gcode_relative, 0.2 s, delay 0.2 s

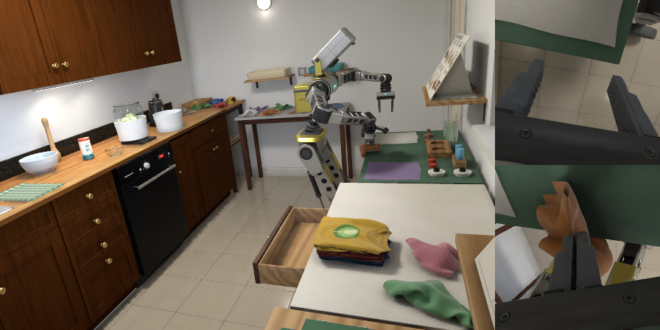R 332 -180 868, -2 58 -81, 3 -81 -58, 2. L 379 303 949, 0 -21 -98, -100 -1 0, 66. Base. Camera 567 -2294 1501, -41 86 -31, 91 39 -14

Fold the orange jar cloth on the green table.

T1 G91 G1 X3.6 Y7.7 Z11.7 A-2.6 B0.0 C-0.1 S0.0
